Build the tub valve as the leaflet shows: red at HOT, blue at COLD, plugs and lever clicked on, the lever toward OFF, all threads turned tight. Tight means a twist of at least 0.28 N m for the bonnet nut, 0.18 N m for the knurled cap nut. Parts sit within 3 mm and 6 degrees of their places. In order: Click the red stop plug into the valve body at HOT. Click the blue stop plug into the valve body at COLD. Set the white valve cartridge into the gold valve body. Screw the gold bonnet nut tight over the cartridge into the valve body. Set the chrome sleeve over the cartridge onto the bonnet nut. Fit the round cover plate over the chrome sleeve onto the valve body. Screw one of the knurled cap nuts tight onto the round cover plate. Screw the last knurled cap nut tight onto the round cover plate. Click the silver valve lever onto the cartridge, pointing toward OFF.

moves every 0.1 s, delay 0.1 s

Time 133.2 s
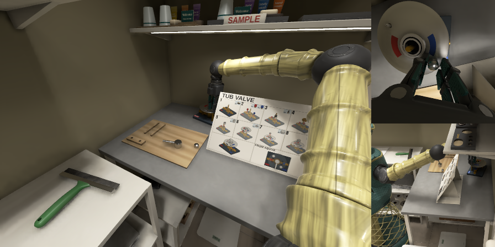C531 R542594455500600500547500412029e605518354 E470531

hold
hold
R499500499500500500489
hold
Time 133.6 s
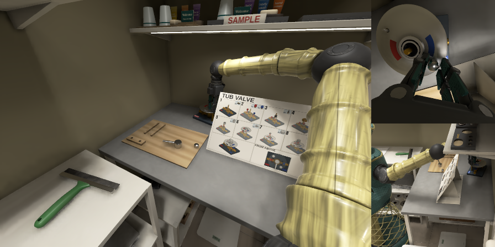C531 R542594455500600500543500410029e604517354 E470531

hold
hold
R499499499500503500500
R499499499500518500496
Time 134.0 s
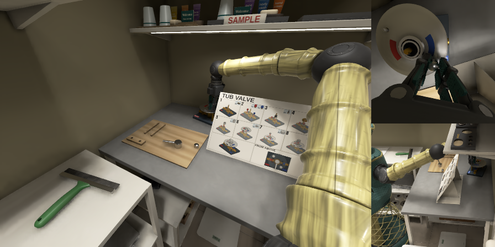C531 R542594455500600500542500409021e604517354 E470531

R499499499500534500500
R499499499501542500500
R499499499500541500500
R500499499500531500500
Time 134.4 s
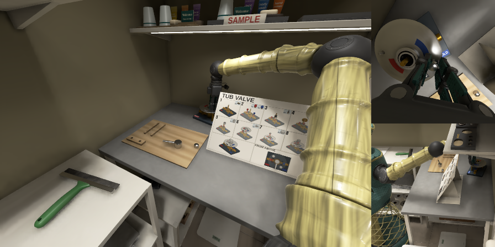C531 R542594455500600501492501400021e601513353 E470531

R500499499500518499500
R499499499500508499500
hold
hold
